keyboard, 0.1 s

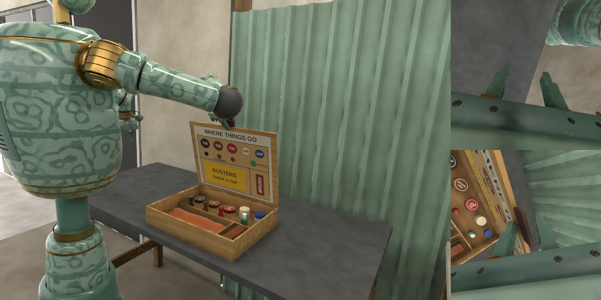R 25 181 1217, 40 74 54, 43 -68 60, 33. L -428 304 1259, 0 100 0, -58 0 -82, 50. Base. Camera 599, 1 23 97, 100 -4 0

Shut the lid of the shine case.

R> a3 f1 s4
